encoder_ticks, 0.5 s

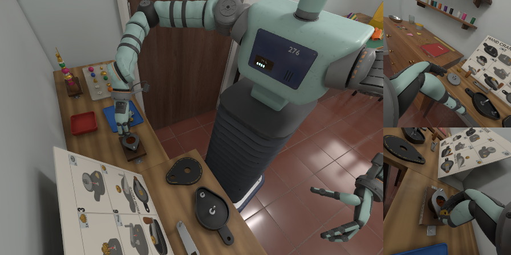R joints 57 73 -67 100 96 -44 6, 510 -262 59, -1 -1 -100, 73 68 -2, 10, tips 13 28 104, 20 50 105, 5 52 105. L joints -51 83 19 144 1 -31 172, 340 323 154, 54 -71 -45, -72 -67 19, 81, tips 13 10 103, 18 -89 104, 3 -89 105. Torso joints 275. Base. Camera 682 184 601, -50 -42 -76, -71 70 8
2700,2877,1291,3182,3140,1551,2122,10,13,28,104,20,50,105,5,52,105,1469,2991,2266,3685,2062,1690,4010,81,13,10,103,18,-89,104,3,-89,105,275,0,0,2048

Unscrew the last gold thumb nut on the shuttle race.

2742,2698,1378,2835,3690,1003,1361,0,13,39,101,18,44,103,5,46,103,1468,2990,2267,3685,2061,1692,4010,81,13,10,103,18,-89,104,3,-89,105,275,0,0,2048
